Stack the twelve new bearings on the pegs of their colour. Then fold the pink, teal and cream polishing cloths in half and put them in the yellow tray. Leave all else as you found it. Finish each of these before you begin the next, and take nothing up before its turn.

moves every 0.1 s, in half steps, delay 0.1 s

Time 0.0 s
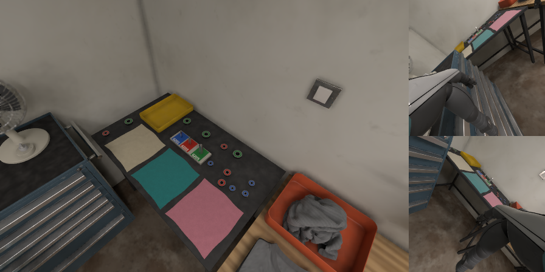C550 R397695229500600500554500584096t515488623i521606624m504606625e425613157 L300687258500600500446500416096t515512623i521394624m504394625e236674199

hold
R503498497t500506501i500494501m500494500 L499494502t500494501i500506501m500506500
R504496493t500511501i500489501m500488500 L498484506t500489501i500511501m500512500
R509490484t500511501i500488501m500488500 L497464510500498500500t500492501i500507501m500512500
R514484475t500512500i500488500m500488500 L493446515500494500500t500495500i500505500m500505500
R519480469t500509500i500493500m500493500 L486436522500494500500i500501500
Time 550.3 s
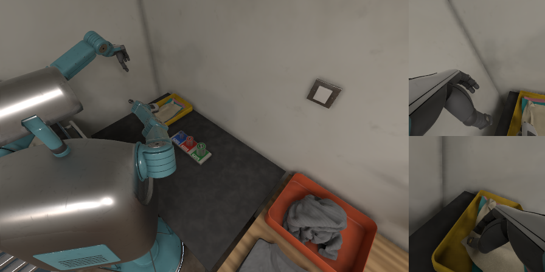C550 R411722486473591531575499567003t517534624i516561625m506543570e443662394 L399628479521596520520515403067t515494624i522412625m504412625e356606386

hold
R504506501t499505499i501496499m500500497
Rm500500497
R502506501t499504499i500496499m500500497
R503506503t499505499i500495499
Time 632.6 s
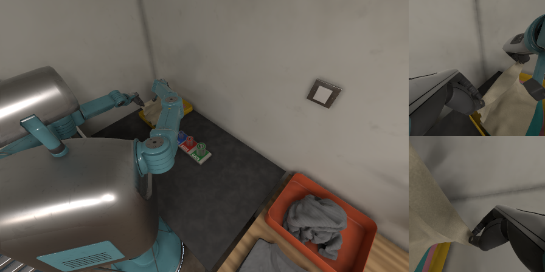C550 R440692515543577547450478583000t515539624i517553625m506544567e463642409 L403694478546586522538503408000t515461623i516446624m507455563e353643382

R495508503
R499510502 L500502500
R498512499 L501504498
R501514498 L503506497
R503516497 L503506497
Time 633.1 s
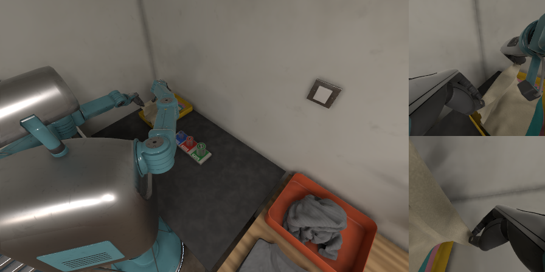C550 R439694516543577547450477583000t515539624i517553625m506544567e458644409 L404695477547586522538503407000t515461623i516446624m507455563e353643382

R504520495 L503506497
R505518494 L504506498
R504512495
R504506498 L501502498
R501504498
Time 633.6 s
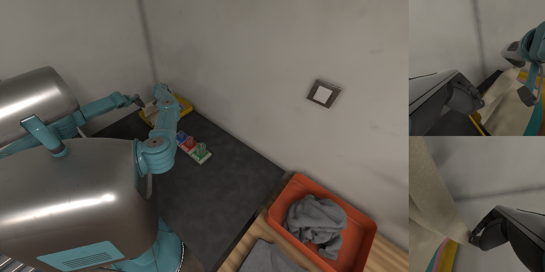C550 R440698515543577547450477583000t515539624i517553625m506544567e459646408 L404696477547586522538503407000t515461623i516446624m507455563e353644382

hold
hold
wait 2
R500500500 L501500498
R501502498500498500500 L503502497
R507504495498498499500 L505506494
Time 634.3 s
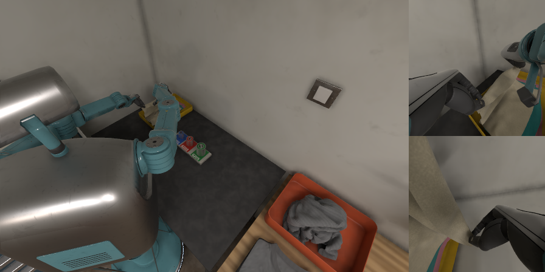C550 R440699514543577547450477583000t515539624i517553625m506544567e460646408 L405696476547586522538503407000t515461623i516446624m507455563e353644382

R509508492497498497500 L509510492
R512510492496498499500 L511510491
R513510490496496499500 L512510489
R513510490 L510512488
R513510490496498499500 L513512488498500499500
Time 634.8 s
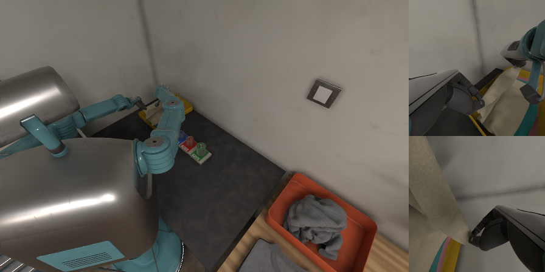C550 R443701512543578546447480582000t515539624i517553625m506544567e466646408 L407699474547586522538503408000t515461623i516446624m507455563e352645382

R513510490496496499500 L513512488
R512508489496496499500 L513512488
R513510490496496499500 L513512488
R513510490494496498500 L512510489
R513510490494496498500 L513510488498502499500
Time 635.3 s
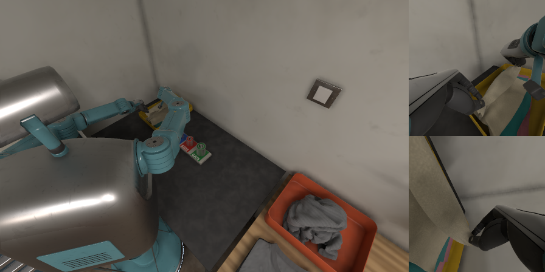C550 R446703510543579544444484581000t515539624i517553625m506544567e471647407 L410702471547586521538502408000t515461623i516446624m507455563e353647381

R513510490496496499500 L513512488
R513510490496496499500 L512512486
R513510490493496499500 L513512488497502500500
R512510489493496499500 L512510489
R513510490496496499500 L513510488500502500500
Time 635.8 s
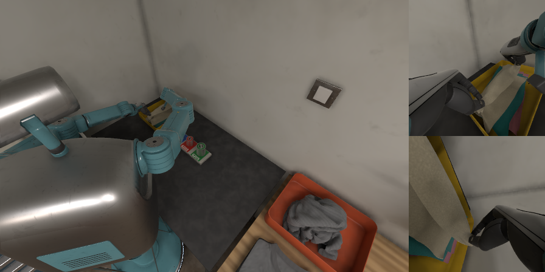C550 R450706507542581542441489580000t515539624i517553625m506544567e475647407 L414705467548586519537501407000t515461623i516446624m507455563e353649380

R513510490496496499500 L510510488500504500500
R509508492496496499500 L508508491
R508506497496498499500 L505506494
R505504497497498500500 L504504495
hold
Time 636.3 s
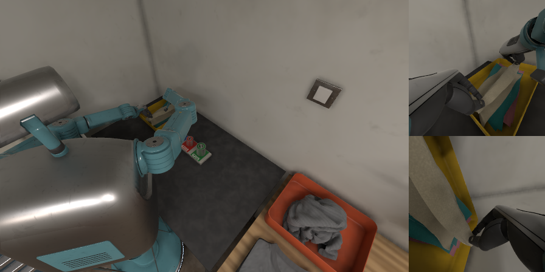C550 R453708505542582540439493579000t515539624i517553625m506544567e478646406 L416707465548586518535500406000t515461623i516446624m507455563e353650380

Le503508497
L500500500
hold
hold
hold
R500496500 L500498500
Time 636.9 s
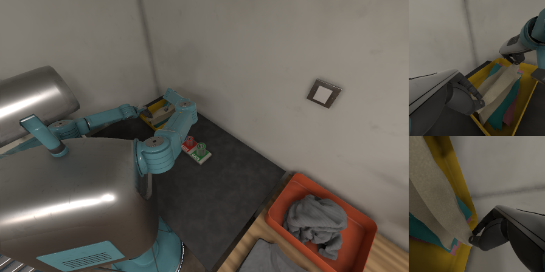C550 R453709505541582540438493578000t515539624i517553625m506544567e479646406 L416707465548586518535500406000t515461623i516446624m507455563e354651379

R500492500 L500494500
R502486501499500502500 L502486501500502500500
R502482501 L502480501
R503474503497498503500 L502472501502502501500
R504470501496498505500 L502466501503502500500
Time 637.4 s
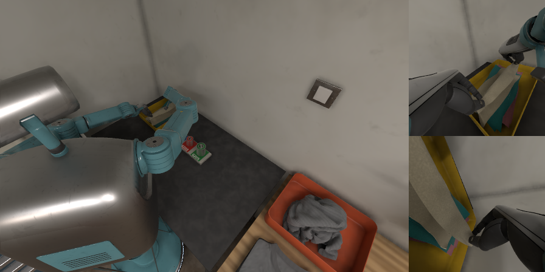C550 R453705505540582540438493578000t515539624i517553625m506544567e480645406 L416704465548586518534501406000t515461623i516446624m507455563e353650380

R506466500498500506500e519476503 L504464501503504500500
R503466500498500506500 L504466501
R506466500496498505500 L503466503502502501500
R506466500496498505500 L504464501
R506466500496498505500 L503464500502502501500
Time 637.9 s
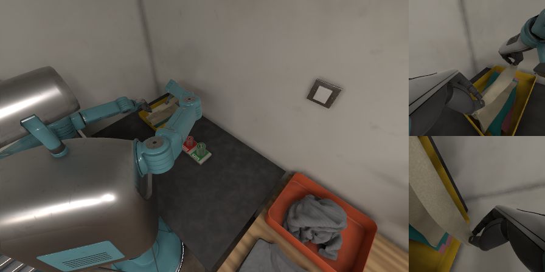C550 R454696505536585538437492577000t515539624i517553625m506544567e484639406 L417695465548586519532503405000t515461623i516446624m507455563e350647382

R506466500498498506500 L503466500e495476506
R504466501498498506500 L504466501
R507464501496500505500 L504464501
R508464499496500505500 L506462500
R506462500496498505500 L506462500
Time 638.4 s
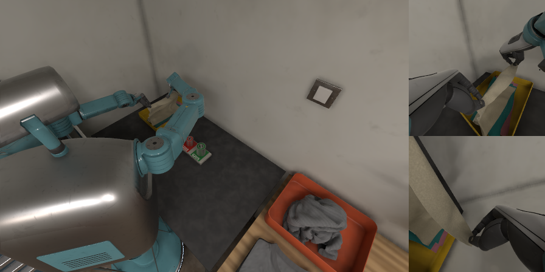C550 R455687505532588536437491577000t515539624i517553625m506544567e487635406 L418685465548586519531503405000t515461623i516446624m507455563e349641383

R508462499496498505500 L506462500
R510462501496498505500 L507460501
R508462499495498506500 L507462498
R510462498495498506500 L507462498
R511464496496498505500 L507464498
